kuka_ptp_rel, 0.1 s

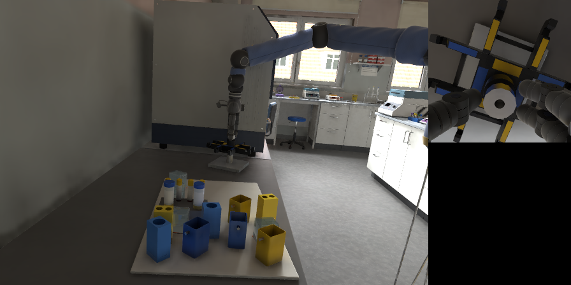R joints 112 62 -131 87 -69 11 -146, 753 -644 160, 0 0 -100, -18 -98 0, 40, tips 0 -32 176, 15 31 178, -15 31 178. Torso joints 825. Base. Camera 922 786 463, -6 -97 -24, -100 4 7

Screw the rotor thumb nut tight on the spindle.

PTP_REL {A1 0.07, A2 -0.03, A3 -0.10, A4 -0.14, A5 -0.01, A6 0.19, A7 -2.12}
GRIP(23.7)
SET_thumb({thumb_x 0.0, thumb_y 7.0, thumb_z 0.0})
SET_index({index_x 0.0, index_y -6.0, index_z 0.0})
SET_middle({middle_x 0.0, middle_y -7.0, middle_z 0.0})
